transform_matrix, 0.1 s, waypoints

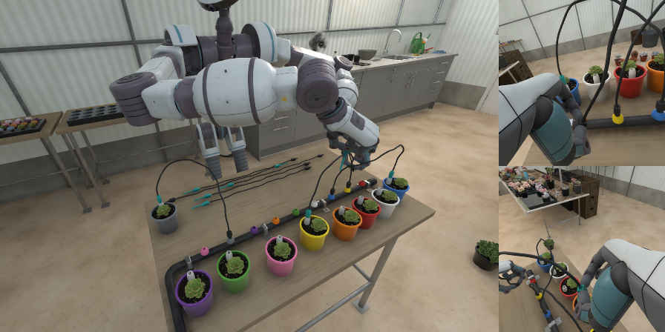R 779 60 324, -41 30 -86, 77 62 -15, 0, tips 24 44 133, 27 72 136, 9 56 78. L 627 332 87, 21 -27 -94, -94 -31 -12, 1, tips 24 -42 133, 27 -71 136, 8 -56 78. Base. Camera 1145 -427 637, -75 37 -54, 46 89 -3
right matrix: -0.487 0.773 -0.406 0.779 0.729 0.616 0.298 0.060 0.480 -0.151 -0.864 0.324; gripper: 0.000; thumb: 0.024 0.044 0.133; index: 0.027 0.072 0.136; middle: 0.009 0.056 0.078
left matrix: 0.262 -0.943 0.207 0.627 -0.911 -0.312 -0.271 0.332 0.320 -0.117 -0.940 0.087; gripper: 0.001; thumb: 0.024 -0.042 0.133; index: 0.027 -0.071 0.136; middle: 0.008 -0.056 0.078
base: 0.000 0.000 0.000

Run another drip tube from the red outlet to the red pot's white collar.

right matrix: -0.495 0.724 -0.481 0.807 0.607 0.684 0.405 0.128 0.622 -0.091 -0.778 0.296; thumb: 0.029 0.068 0.119; index: 0.033 0.047 0.119
left matrix: 0.303 -0.918 0.256 0.652 -0.828 -0.387 -0.407 0.338 0.472 -0.089 -0.877 0.095; gripper: 0.000; thumb: 0.027 -0.056 0.126; index: 0.030 -0.059 0.129
